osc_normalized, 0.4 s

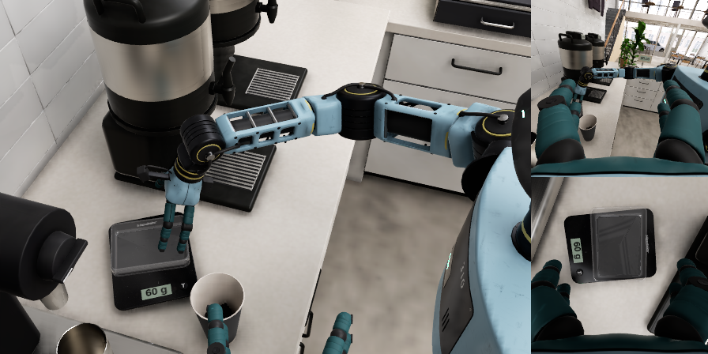R 637 -137 124, 34 17 -93, 44 -90 0, 112, tips 19 -80 122, 19 80 122, -19 79 123, -19 -79 123. L 321 205 481, 15 -99 -7, -98 -16 12, 112, tips 19 66 131, 19 -66 131, -19 -66 131, -19 66 131. Camera 266 457 1009, 18 -64 -75, -96 -29 1

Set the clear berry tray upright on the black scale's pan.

[-0.042, -0.021, 0.120, -0.001, -0.005, 0.001, -1.00, 0.000, 0.000, 0.000, 0.000, 0.000, 0.000, 0.000, 0.000, 0.000, 0.000, 0.000, 0.000, 0.000, 0.000, 0.000, 0.000, 0.000, 0.000, -1.00, 0.000, 0.000, 0.000, 0.000, 0.000, 0.000, 0.000, 0.000, 0.000, 0.000, 0.000, 0.000]
